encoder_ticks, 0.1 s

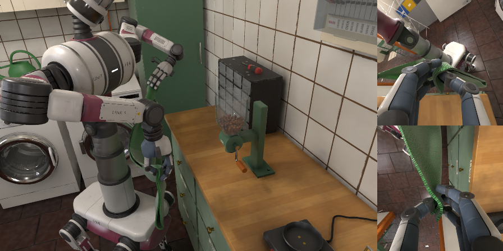R joints 110 40 57 116 -85 -63 26, 458 -173 1043, 4 4 -100, 72 69 6, 2, tips 0 -11 146, 23 1 145, 0 9 148, -23 -3 144. L joints 76 135 78 131 -50 -94 -80, 52 377 1100, -29 -75 -60, -48 65 -58, 4, tips 0 6 142, 23 -6 145, 0 -16 148, -23 -8 145. Torso joints 337. Camera 920 -774 1640, -43 76 -49, 88 47 -6
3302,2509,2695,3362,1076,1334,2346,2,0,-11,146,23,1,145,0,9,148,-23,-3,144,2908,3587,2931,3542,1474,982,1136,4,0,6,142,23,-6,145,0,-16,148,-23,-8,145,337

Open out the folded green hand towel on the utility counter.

3310,2525,2686,3316,1106,1313,2273,0,0,5,138,23,-3,143,0,-4,143,-23,-4,144,2901,3650,2845,3554,1473,1040,1113,0,0,-1,139,23,-4,144,0,-4,144,-23,-4,143,338
